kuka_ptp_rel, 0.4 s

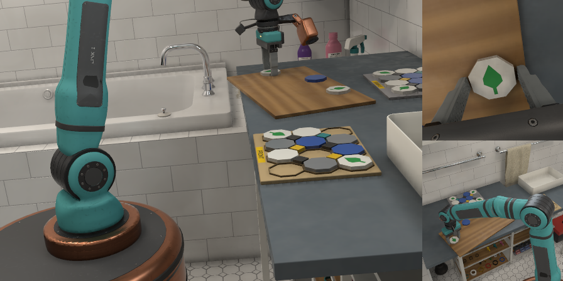R joints -16 8 109 0 62 21, 676 182 24, 0 0 -100, 8 100 0, 65. Camera 16 -1504 415, 24 92 -32, 95 -29 -9

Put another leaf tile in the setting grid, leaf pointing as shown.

PTP_REL {A1 -0.06, A2 0.03, A3 0.01, A4 -0.06, A5 0.11, A6 0.09}
GRIP(47.1)
